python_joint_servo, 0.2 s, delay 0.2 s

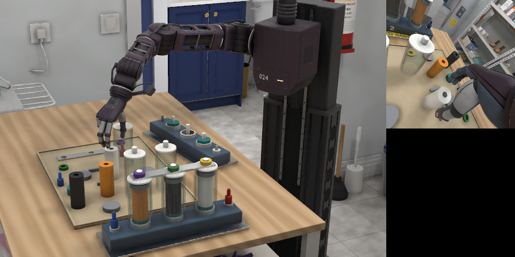R joints 99 27 -108 56 88 -49 28, 697 -171 128, -1 0 -100, 100 8 -1, 61, tips 12 3 104, 20 76 105, 5 76 105, -8 34 55, -18 33 50. Torso joints 665. Base. Camera 1896 990 847, -74 -55 -38, -60 80 1
arm.servo_j([1.728, 0.478, -1.889, 0.971, 1.537, -0.863, 0.494])
arm.gripper.move(0.061)
arm.move_thumb(0.012, 0.003, 0.104)
arm.move_index(0.020, 0.076, 0.105)
arm.move_middle(0.005, 0.076, 0.105)
arm.move_ring(-0.008, 0.034, 0.055)
arm.move_little(-0.018, 0.033, 0.050)
torso.move(0.665)
base.move(0.000, 0.000, 0.000)

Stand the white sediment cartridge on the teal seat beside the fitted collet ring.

arm.servo_j([1.702, 0.453, -1.870, 0.889, 1.555, -0.855, 0.439])
arm.move_thumb(0.012, 0.002, 0.104)
arm.move_index(0.020, 0.076, 0.106)
arm.move_middle(0.005, 0.077, 0.105)
arm.move_little(-0.017, 0.033, 0.049)
